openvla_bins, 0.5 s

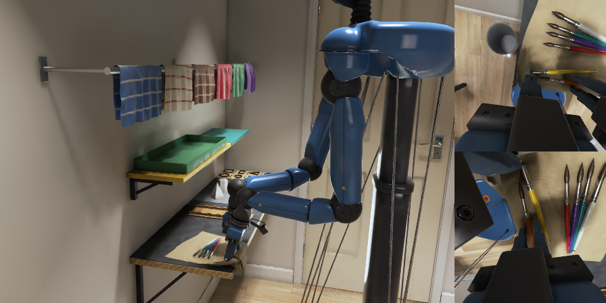R 29 355 1533, -3 98 17, -96 -8 26, 18. L 7 363 1419, -26 92 28, 26 -21 94, 2. Base. Camera 1468, 2 -98 -22

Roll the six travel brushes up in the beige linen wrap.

128 136 130 128 128 128 1 128 128 128 128 128 128 0 128 128 128
